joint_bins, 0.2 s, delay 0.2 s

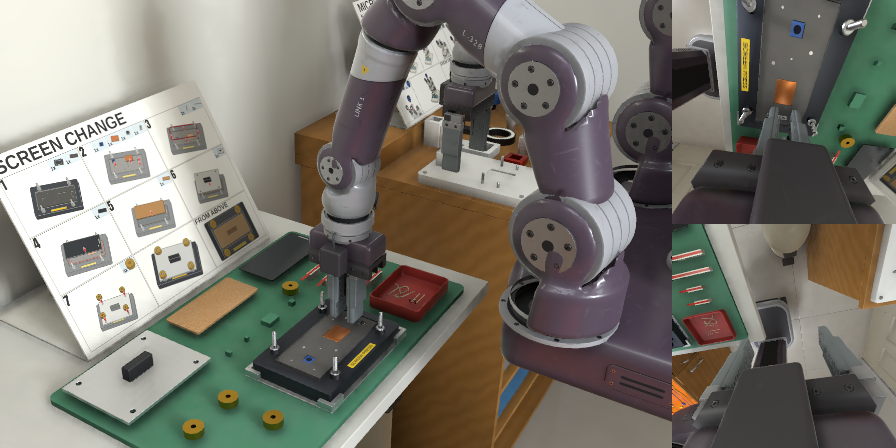R joints 0 -1 21 120 0 40 0, 346 -187 176, 0 0 -100, 0 -100 0, 94. L joints -7 14 34 112 0 19 98, 362 150 54, 0 0 -100, 100 1 0, 17. Torso joints 687. Base. Camera -127 947 682, 47 -75 -47, -84 -54 1

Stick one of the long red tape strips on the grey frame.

128 128 128 128 128 128 128 255 117 144 116 103 128 149 139 36 128 128 128 128
